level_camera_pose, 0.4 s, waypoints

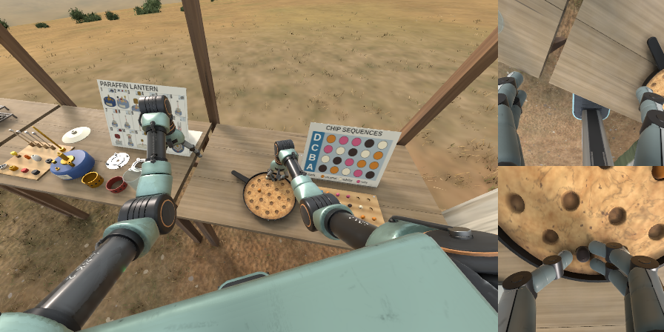R 150 753 496, 0 100 0, -98 0 18, 19, tips 0 -19 146, 12 17 146, -12 18 147. L -282 526 446, 0 100 0, 97 0 24, 126, tips 0 75 145, 12 -74 147, -12 -74 147. Base. Camera 793, 0 79 61, 100 0 0
R538688374500600500402500518019t500500500i500500500m500500500 L430632362500600500597500524126t500500500i500500500m500500500 B500500500

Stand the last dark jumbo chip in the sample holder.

R538689374500600500402500518008t500506500i500495500m500494500
